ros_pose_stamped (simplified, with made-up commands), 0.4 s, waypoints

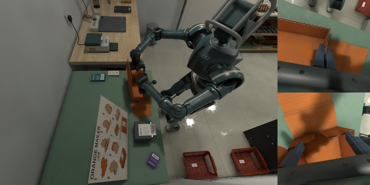R 494 -125 84, -13 -2 -99, -99 -9 13, 102. L 436 93 51, -27 -1 -96, -7 100 1, 2. Base. Camera 595 600 901, -9 -54 -84, -99 9 5
right_pose: {position: {x: 0.4944, y: -0.1248, z: 0.0844}, orientation: {x: 0.737, y: -0.673, z: -0.041, w: 0.054}}
right_gripper: {position: 0.1022}
left_pose: {position: {x: 0.4362, y: 0.0931, z: 0.0514}, orientation: {x: 0.037, y: -0.990, z: -0.001, w: 0.139}}
left_gripper: {position: 0.0022}
base: {forward: 0.0000, left: 0.0000, turn_left: 0.000}

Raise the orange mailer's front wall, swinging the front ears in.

right_pose: {position: {x: 0.4906, y: -0.1245, z: 0.0731}, orientation: {x: 0.742, y: -0.669, z: -0.027, w: 0.028}}
right_gripper: {position: 0.1011}
left_pose: {position: {x: 0.4370, y: 0.0899, z: 0.0430}, orientation: {x: 0.042, y: -0.990, z: 0.005, w: 0.131}}
left_gripper: {position: 0.0150}
